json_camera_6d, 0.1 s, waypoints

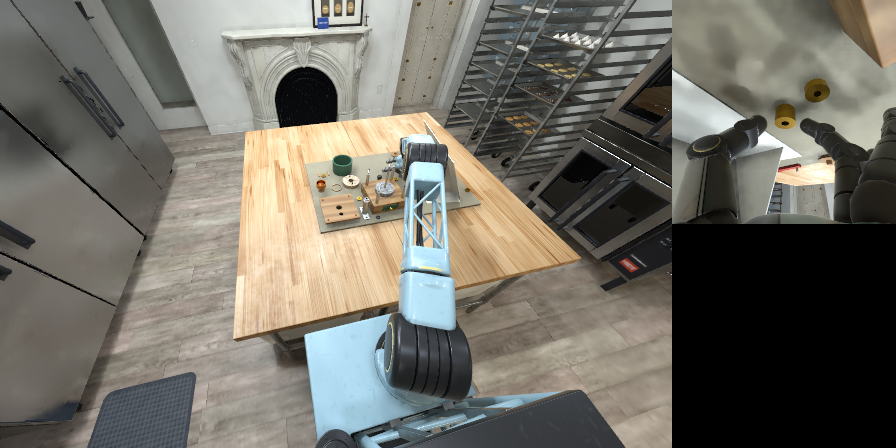R 414 -300 1339, 22 28 93, -86 -40 32, 45, tips 0 -35 176, 30 125 157, 0 33 178, -30 125 157. Base. Camera 1794, 0 -64 -77
{"arm": {"position": [0.414, -0.300, 1.339], "rotation": [-0.465, 0.872, -0.152, -0.857, -0.401, 0.324], "gripper": 0.045, "thumb": [0.000, -0.035, 0.176], "index": [0.030, 0.125, 0.157], "middle": [0.000, 0.033, 0.178], "ring": [-0.030, 0.125, 0.157]}, "base": [0.000, 0.000, 0.000]}

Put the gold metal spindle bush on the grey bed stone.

{"arm": {"position": [0.414, -0.295, 1.346], "rotation": [-0.464, 0.873, -0.150, -0.858, -0.400, 0.323], "gripper": 0.044, "thumb": [0.000, -0.035, 0.176], "index": [0.030, 0.125, 0.156], "middle": [0.000, 0.032, 0.178], "ring": [-0.030, 0.126, 0.156]}, "base": [0.000, 0.000, -0.001]}
